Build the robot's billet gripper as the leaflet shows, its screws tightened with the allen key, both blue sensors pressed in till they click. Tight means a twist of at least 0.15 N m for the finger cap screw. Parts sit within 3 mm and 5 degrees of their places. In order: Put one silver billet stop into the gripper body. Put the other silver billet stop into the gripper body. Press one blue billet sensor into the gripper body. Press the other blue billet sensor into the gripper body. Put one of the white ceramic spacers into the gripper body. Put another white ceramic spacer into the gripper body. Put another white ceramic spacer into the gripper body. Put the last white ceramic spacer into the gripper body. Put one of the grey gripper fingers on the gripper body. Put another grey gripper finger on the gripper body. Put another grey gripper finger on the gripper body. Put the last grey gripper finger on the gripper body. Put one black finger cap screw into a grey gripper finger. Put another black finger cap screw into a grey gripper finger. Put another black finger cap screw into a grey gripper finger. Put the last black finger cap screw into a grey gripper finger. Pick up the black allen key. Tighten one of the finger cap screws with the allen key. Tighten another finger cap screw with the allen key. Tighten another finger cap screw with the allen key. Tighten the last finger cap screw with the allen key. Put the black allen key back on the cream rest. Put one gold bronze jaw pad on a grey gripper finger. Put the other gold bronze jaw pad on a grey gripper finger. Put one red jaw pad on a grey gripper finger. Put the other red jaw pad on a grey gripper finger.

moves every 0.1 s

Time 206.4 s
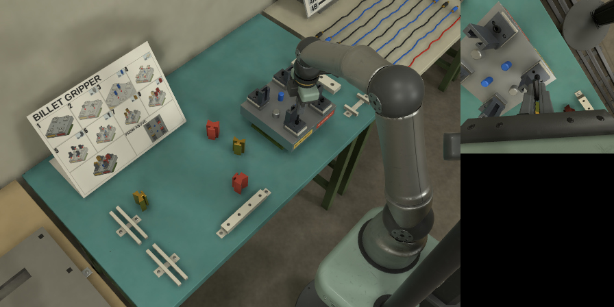C556 R559767472500600500511500401005e584664397

R500501499500558500500
R500501499500558500500
R500501500500558500500
R500501500500553500500
R500501500500532500500
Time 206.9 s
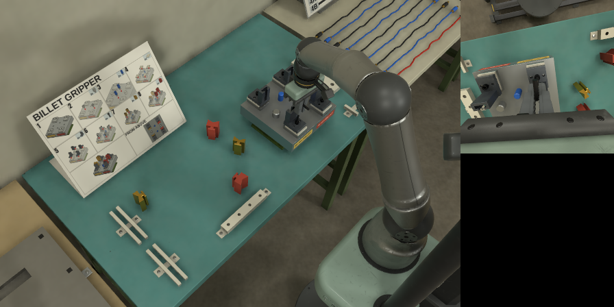C556 R558767471500600500417500444005e578665394

R500501500500511499500
hold
hold
R501496500500497500500
R501492500500490500500
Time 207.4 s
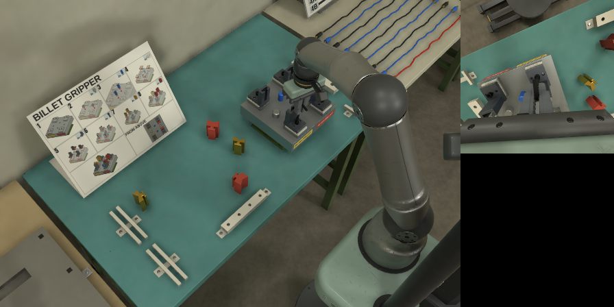C556 R558767471500600500413500451005e578666394

R501493500500471500500
R500498500500452500500
R500500501500443500500
R500500501500442500500
R500499501500442500500
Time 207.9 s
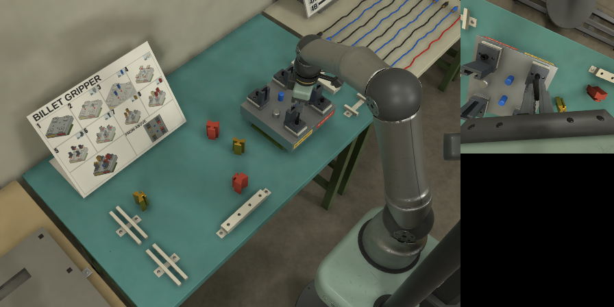C556 R559765472500600500469500405005e584664396

R500499500500442500500
R500500500499442500500
R499500500499442500500
R499500500500442500500
R500500500500442500500
